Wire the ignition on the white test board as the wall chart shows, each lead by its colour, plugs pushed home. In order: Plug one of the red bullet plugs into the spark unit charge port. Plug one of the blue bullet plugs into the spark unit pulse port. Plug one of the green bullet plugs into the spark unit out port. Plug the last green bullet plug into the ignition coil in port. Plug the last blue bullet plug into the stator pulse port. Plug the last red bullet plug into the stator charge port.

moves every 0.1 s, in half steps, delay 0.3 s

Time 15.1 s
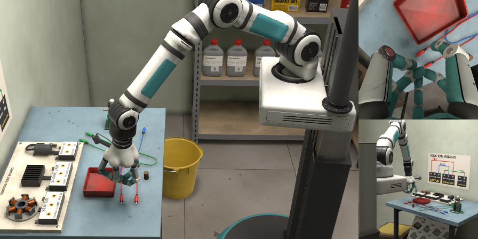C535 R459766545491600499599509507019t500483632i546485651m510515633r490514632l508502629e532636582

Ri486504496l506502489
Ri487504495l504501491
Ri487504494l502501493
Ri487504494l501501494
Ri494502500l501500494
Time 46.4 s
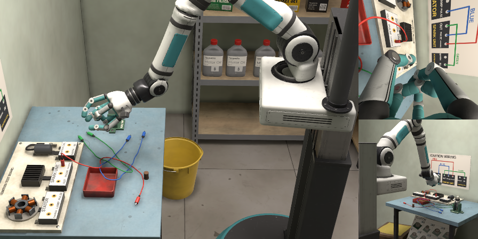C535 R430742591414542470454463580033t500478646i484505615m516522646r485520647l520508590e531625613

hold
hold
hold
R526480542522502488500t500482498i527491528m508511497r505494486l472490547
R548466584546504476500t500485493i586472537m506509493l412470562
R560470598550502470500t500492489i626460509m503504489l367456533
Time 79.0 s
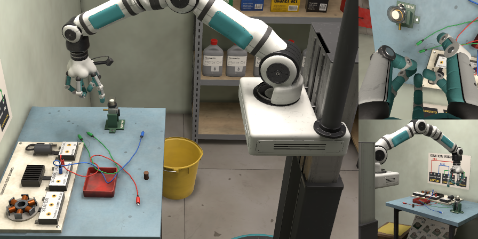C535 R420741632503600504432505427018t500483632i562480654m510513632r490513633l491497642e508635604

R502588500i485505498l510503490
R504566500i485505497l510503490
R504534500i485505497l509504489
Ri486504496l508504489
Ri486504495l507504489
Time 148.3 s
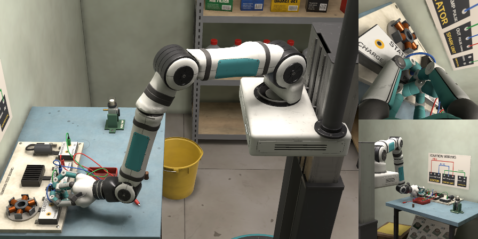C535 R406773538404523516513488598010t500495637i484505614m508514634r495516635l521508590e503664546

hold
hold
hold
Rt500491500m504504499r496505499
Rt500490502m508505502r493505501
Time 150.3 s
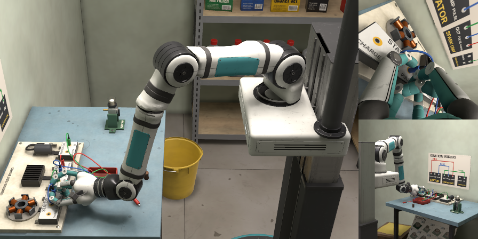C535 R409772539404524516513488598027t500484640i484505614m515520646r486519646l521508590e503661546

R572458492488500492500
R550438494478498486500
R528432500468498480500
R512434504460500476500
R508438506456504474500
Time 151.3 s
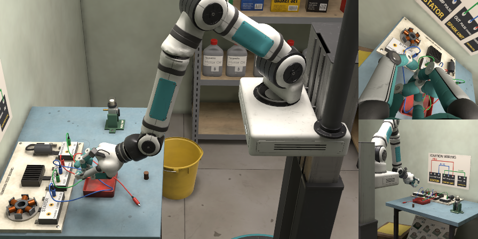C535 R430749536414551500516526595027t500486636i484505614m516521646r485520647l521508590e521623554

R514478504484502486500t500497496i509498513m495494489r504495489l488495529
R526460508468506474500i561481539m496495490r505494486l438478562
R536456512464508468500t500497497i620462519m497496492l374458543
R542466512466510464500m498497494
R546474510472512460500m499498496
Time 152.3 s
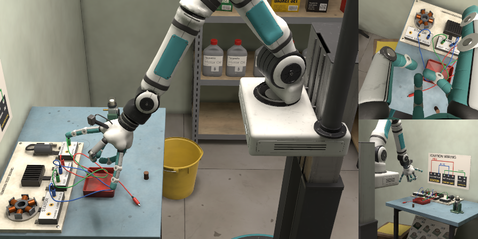C535 R444739538440578485542547577018t500483633i605466636m510514633r490513633l396467637e536606567

R514500506496504490500t500500499l499500499
R514498504496502490500
R514498500494502490500
R514498502496504490500
R522498508498506486500
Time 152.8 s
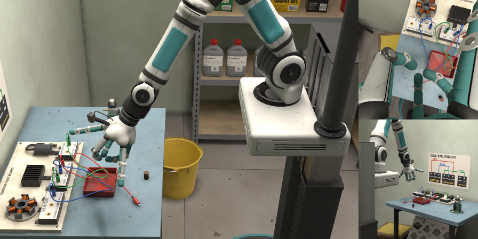C535 R448739539449585484551545574018t500483632i613464629m510514633r490513633l388463630e539604569

R540500512500512470500
R556502514502516458500
R564502514506518456500
R566502512510516458500
R560502510512512466500
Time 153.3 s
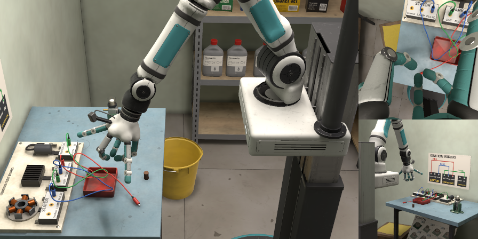C535 R455739540464592485563536569018t500483632i613464629m510514633r490514633l387463629e541603570

R546500508510508478500
R526500506504504488500
hold
hold
hold
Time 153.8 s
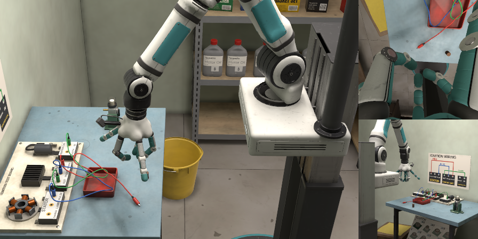C535 R470740542492600495578509562018t500483632i613464629m510514633r490514633l387463629e542603569

R504498500
Rl498499498
Rl509503507
Rl512504510
Rl512504510
Rl513504509
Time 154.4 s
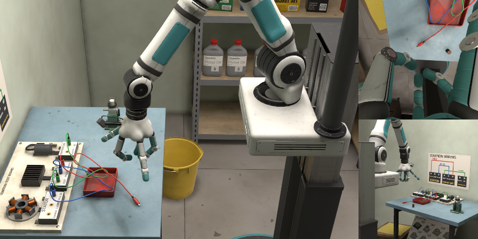C535 R471740542493600495578509562018t500483632i613464629m510514633r490514633l387463629e542603569

Rl513504508
Rl514504508
Rl514505507
Rl514505506
Rl515505505
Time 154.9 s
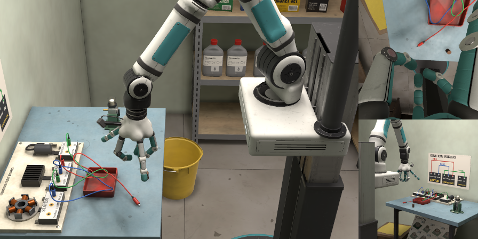C535 R471740542493600495578509562018t500483632i613464629m510514633r490514633l406469643e542603569

Rl515505505
Rl515505504
Rl515505503
Ri504498495l515505502
Ri494502505l515505501
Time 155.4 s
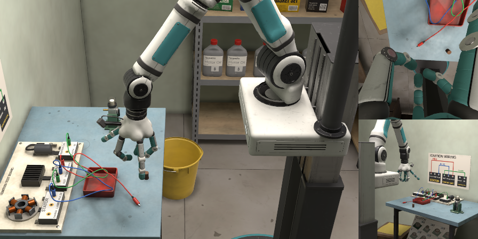C535 R471740542493600495578509562018t500483632i613464629m510514633r490514633l427477652e542603569

Ri488504510l515505500
Ri488504510l515505500
Ri487504509l515505499
Ri487504508l515505498
Ri486504508l515505497
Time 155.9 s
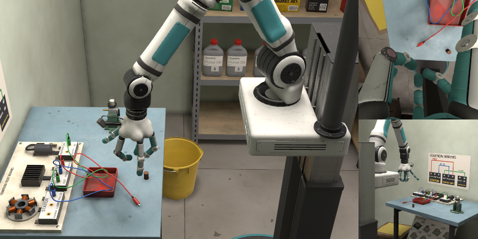C535 R471740542493600495578509562018t500483632i606466635m510514633r490514633l448483655e542603569

Ri486505507l515505497
Ri485505506l514505496
Ri485505505l514504495
Ri485505505l514504494
Ri485505503l513504494
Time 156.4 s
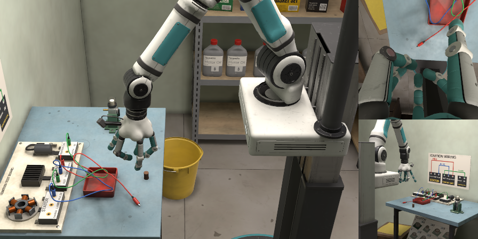C535 R471740542493600495578509562018t500483633i583473650m510514633r490514633l472491652e542603569

Ri485505503l513504493
R502508502i485505502l512504492
R502532502i484505501l512504492
R502558502500500498500i484505500l511504491
R502586502500500500500i485505500l511504491
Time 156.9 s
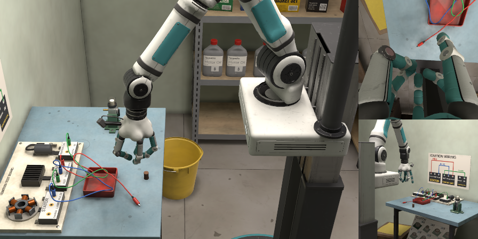C535 R471740542493600495578509562018t500483632i560481656m510514633r490514633l492497643e542603569

R502596504i485505499l510504490
R502582504i485505498l510503490
R502558502i485505497l509503489
R504528502i485505496l509503489
Ri485505496l508504489
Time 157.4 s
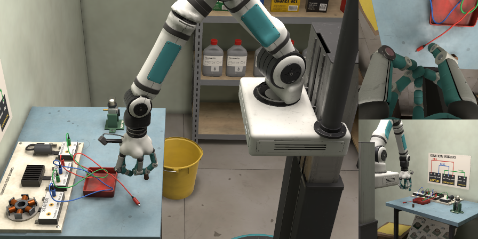C535 R471761542494600495578508562019t500483632i538488656m511515633r490514633l507502630e527613564

Ri486505495l506503489
Ri486504494
Ri493502496l502501493
Ri487504493l502500494
Ri487504492l501500494
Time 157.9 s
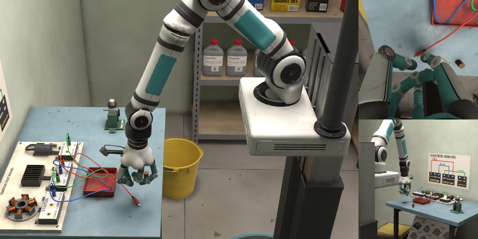C535 R471766542493600495578508562018t500483632i516495650m510514633r490514633l519506614e525615563

R502500502i487504492l501500495
Ri488504491l500500495
Ri488504490l500500495
Ri489504490l500500495
Ri490504490l500500495
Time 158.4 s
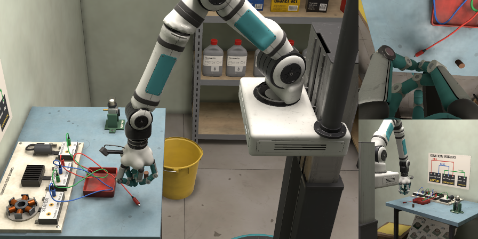C535 R471766542493600495578508562018t500483632i498500640m510514633r490514633l521507605e525616563

Ri493504491r500499499l500500495
Ri494503492l499500495
Ri495503493l499499495
Ri495503493
Ri496503493
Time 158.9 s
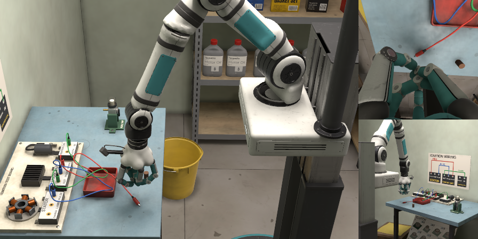C535 R471766542493600495578508562019t500483633i487503630m510514633r490515634l521507598e525616563

R502504502i496503493
R498518506500498500500i496503493
R494534510500496500500i496503493
R494550512500496500500i496502493
R494556510i496502492
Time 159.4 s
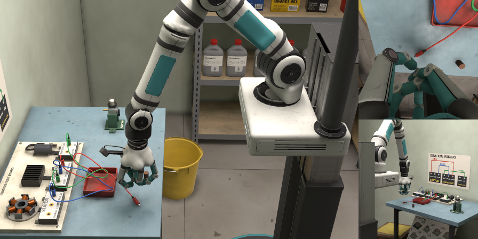C535 R471767543493600495578508562019t500483632i485504625m510514633r490515633l519507593e525616563

R498554508500498502500
R498544506i495502492
R500534504i495502491
R502524502
R502516502i495502491
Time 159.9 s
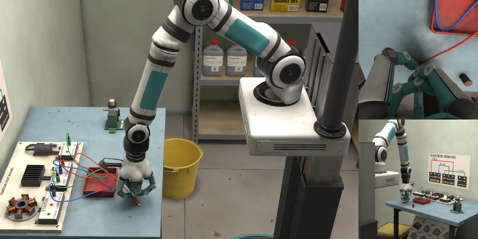C535 R469781545493600495576508564019t500483632i484504621m510514633r490514633l520507592e516625562

R502512502i495502491
R502508502i495502491
Ri495502491
Ri495502490
hold
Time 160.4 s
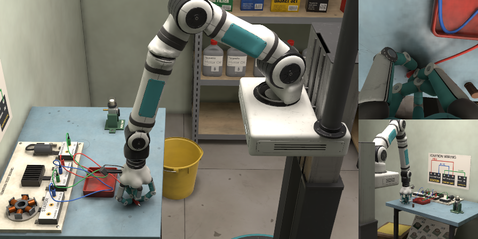C535 R469787545493600495576508564019t500483632i484504619m510514633r490514633l520507591e512630561

Ri495502490
Ri494502490
Ri494502490
Rt500508504i494502489m496495501r504495501
Rt500511501
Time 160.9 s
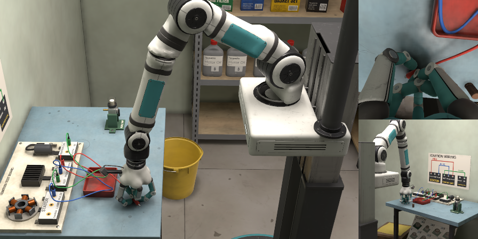C535 R469787545493600495576509564018t500483632i485505616m510514633r490514632l520507590e512630561

Rt500517492m496495501r504495501
R504502502t500518487m496495500r504495500
Rt500518487i494502489m495492494r506491493
Rt500518487m494490491r506490491
R504506502t500518487m495490491
hold
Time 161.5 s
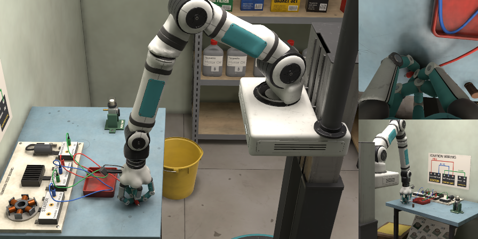C535 R469787545493600495576509564008t500492634i484505615m507511635r492512635l520507590e512630561

Rr505489493
Rt500518487
Rt500518486m496490493
hold
hold
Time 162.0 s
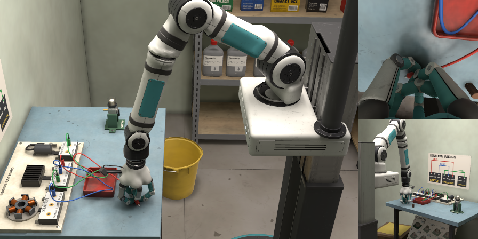C535 R469787545493600495576509564007t500494635i485505614m506511634r492514634l520507589e512630561

R506496504
R506488504
R502482502
R500478500
R502474500
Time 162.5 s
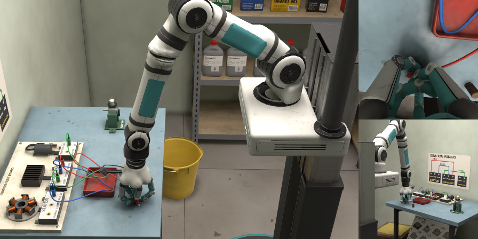C535 R469787545493600495576508564008t500494636i485505614m506512635r492514634l520507589e512630561

R502474502
R502484504
R502494502
hold
hold
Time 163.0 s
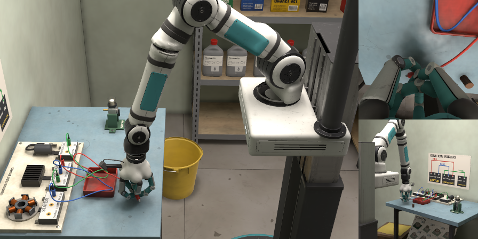C535 R469780545493600495576509564008t500495636i485505614m506512635r492515635l520507589e516625562

R502472502
R502442502498498502500
R500414502496494512500
R498398500494488524500
R488398494494480538500
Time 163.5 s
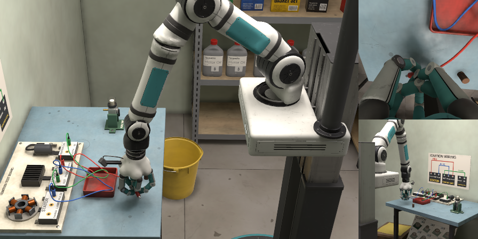C535 R469776545493600495576509564008t500495636i485505614m506513635r492515635l520507589e517623562

R476414490496476544500
R478448492498482532500
R486480496500490516500
R490492496500494510500
R492494492500496508500
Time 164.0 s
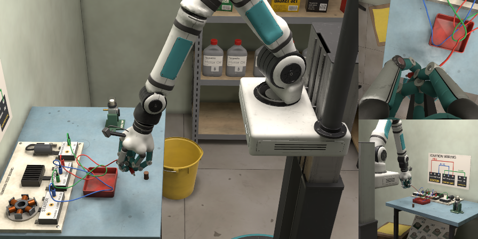C535 R464751543464592487558533575008t500495636i485505614m506513635r492515635l520507589e538605568

R494492492500496508500
R492492496502496508500
R492494500504496508500
R492494498504496510500
R492492496504496510500
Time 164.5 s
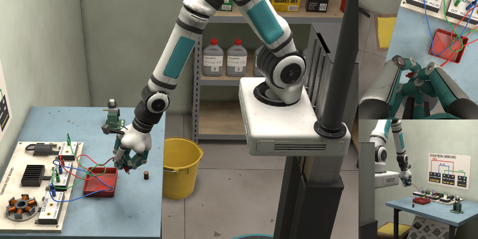C535 R460749541458589485551537578008t500495636i485505614m506513635r492515635l520507589e538605568

R492492496502496508500
R492492496502496508500
R490492496502496510500
R472494488508488520500
R446498476516480536500
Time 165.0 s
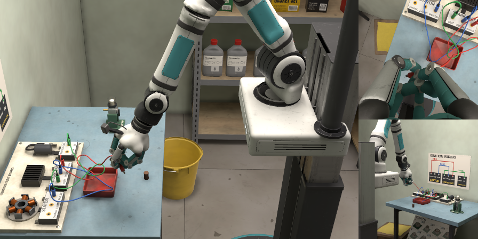C535 R457747540452586486545539581008t500496636i485505614m506513635r492516635l520507589e538605568

R432504470524478544500
R428510468530478546500
R430512468536480546500
R430512468538484544500
R426514466538490544500
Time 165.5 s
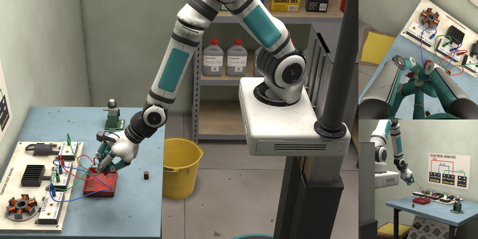C535 R443747534431572489521534591008t500495635i485505614m506513635r492515635l520507589e533610562

R422518466540494544500
R422526464538498542500
R420536462534502540500
R428548468524502530500
R444562476512502516500
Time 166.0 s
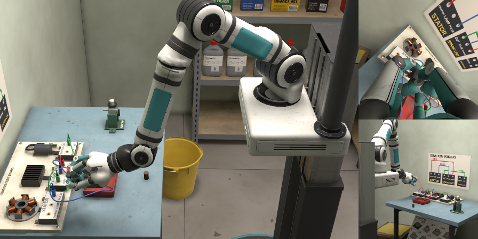C535 R419751524407538503503498600008t500496636i485505614m506513635r492515635l520507589e516635545

R464562486
R486554494
R498534500
R502514502
hold
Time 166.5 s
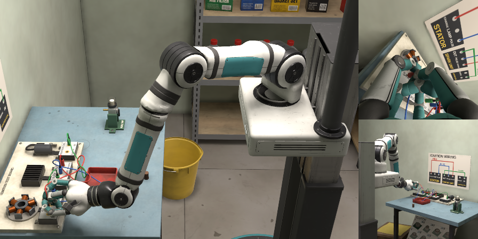C535 R405765518403524509506487599008t500496636i485505614m506513635r492516635l520507589e508658539

hold
hold
R504498500
R504500498
R502502500
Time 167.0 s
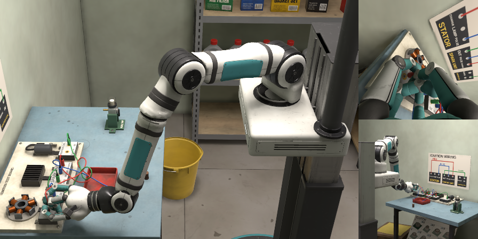C535 R405769518403524508505487599008t500496635i485505614m506513635r492515635l520507589e507663538

R500504504
R500502506
R500502506
R500502504
R500504502
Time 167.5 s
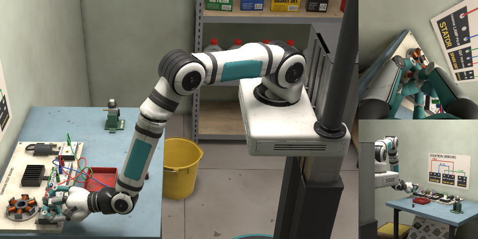C535 R405770518403524508505487599008t500496635i485505614m506513635r492516635l520507589e507663538

R502504502
R502506504
R500508504
R500508506
R502508506
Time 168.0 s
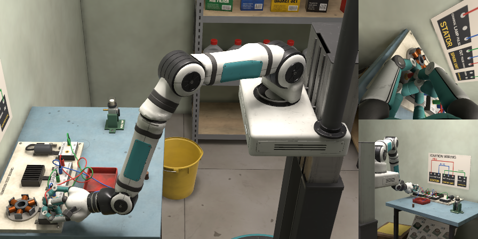C535 R405770518403524508505487599008t500496635i485505614m506513635r492516635l520507589e507664538

R502508506
hold
hold
R504508504
R504510504
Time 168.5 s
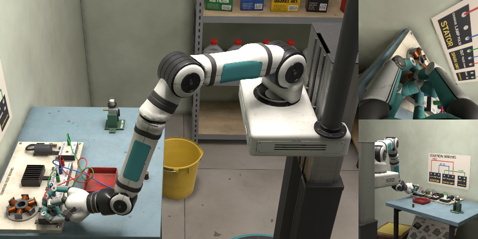C535 R404771519403524508505487599008t500496635i485505614m507513636r493516635l520507589e506665538

R504514504
R504518504
R506520506
R506524506i494502489l500499506
R504524506l499498509
